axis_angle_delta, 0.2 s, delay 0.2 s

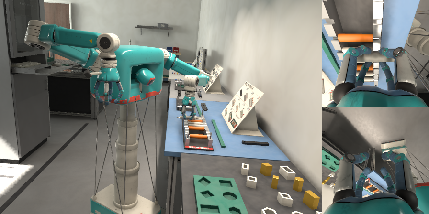R 303 -481 303, 1 -1 -100, -57 82 -1, 42, tips 0 -28 123, 28 0 123, 0 27 123, -28 0 123. L 350 122 100, 0 -1 -100, -25 -97 1, 29, tips 0 21 122, 22 0 122, 0 -21 122, -22 0 123. Base. Camera 980 -1177 559, -51 81 -27, 84 55 6

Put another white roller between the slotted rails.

right position: 0.0 0.0 0.0; gripper: 4.2; thumb: 0.0 0.0 0.0; index: 0.0 0.0 0.0; middle: 0.0 0.0 0.0; ring: 0.0 0.0 0.0
left position: 2.5 -1.0 -0.4; gripper: 1.4; thumb: 0.0 -0.7 -0.3; index: -1.0 0.3 -0.4; middle: 0.0 0.8 -0.3; ring: 1.0 0.3 -0.4
base: 0.1 0.0 0.0
